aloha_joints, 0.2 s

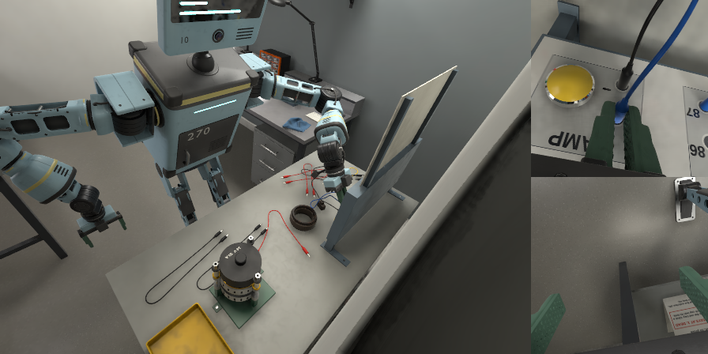R joints 86 109 -147 130 -164 32 -120, 29 -447 716, -1 2 -100, 0 100 2, 110. L joints 104 48 -96 103 47 -62 69, 609 244 910, 60 0 -80, -1 100 -1, 10. Torso joints 443. Base. Camera 809 -444 1563, -50 56 -66, 69 72 9
[1.813, 0.832, -1.681, 1.794, 0.826, -1.073, 1.207, 0.09, 1.496, 1.904, -2.562, 2.275, -2.860, 0.556, -2.091, 1.00, 0.443, 0.000, 0.000, 0.000]

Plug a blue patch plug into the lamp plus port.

[1.807, 0.843, -1.677, 1.812, 0.798, -1.073, 1.224, 0.00, 1.496, 1.904, -2.563, 2.275, -2.861, 0.556, -2.091, 1.00, 0.443, 0.000, 0.000, 0.000]
